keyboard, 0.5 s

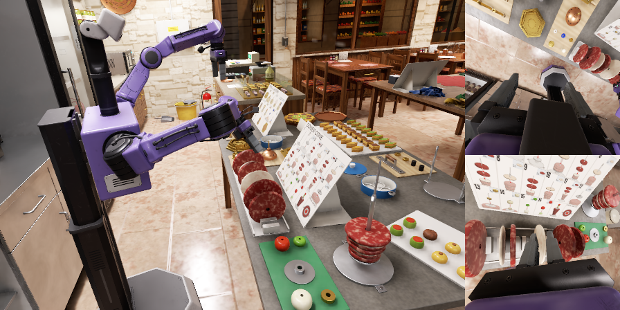R 75 468 1058, 55 80 -25, 26 -44 -86, 19. L -81 236 1466, 0 100 0, 39 0 -92, 94. Base. Camera 693, -2 42 91, 100 6 0

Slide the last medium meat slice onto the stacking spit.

R> a57 w110 i14 e6 j7
